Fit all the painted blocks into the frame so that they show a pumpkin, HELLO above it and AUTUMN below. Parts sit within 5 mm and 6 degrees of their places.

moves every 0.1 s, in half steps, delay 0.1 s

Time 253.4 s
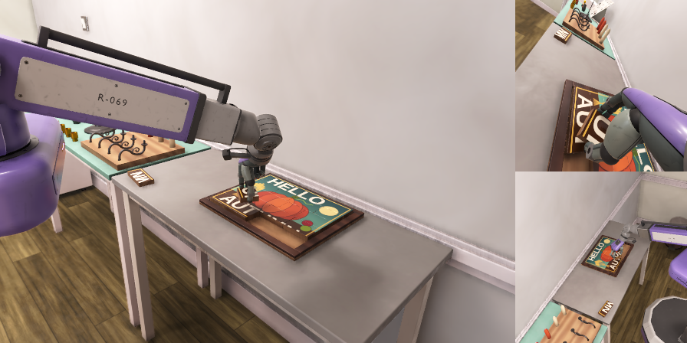C523 R501609473501600501465499594052t516512622i524579623m506579623r492528564l483531556e494550436

R537526443499434501500
R529528450497448500500
R521524464497464500500
R512516478497480500500
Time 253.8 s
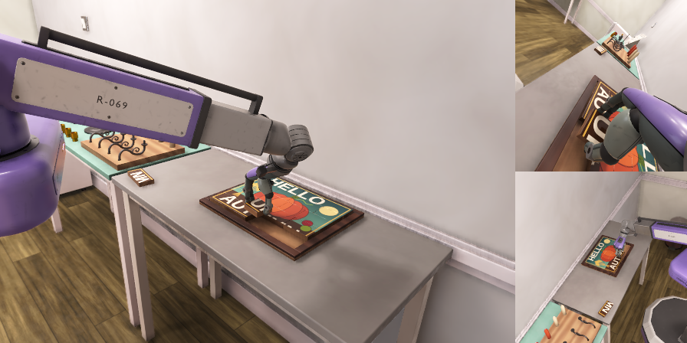C523 R507613464500600501434499575052t516512622i524579623m506579623r492528564l483531556e507555434

hold
Rt500512498
hold
hold
R499508493504498502500
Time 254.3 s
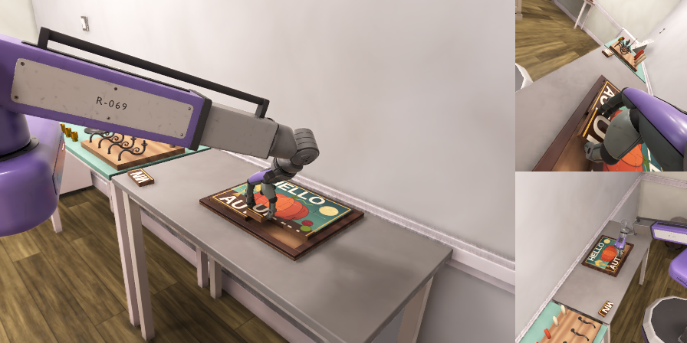C523 R508615463500600500432500573052t516512622i524579623m506579623r492528564l483531556e509556435

R497518489508496503500
R499520490510498504500
R500514494507498504500
R503508500504500504500
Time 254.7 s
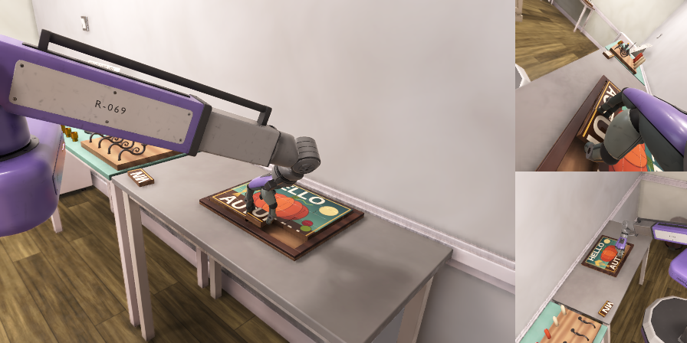C523 R508618462498600505430495572052t516512622i524579623m506579623r492528564l483531556e510560432

R504504502503500503500
R504502502506500506500
R503504497511500509500
R504506496514500512500
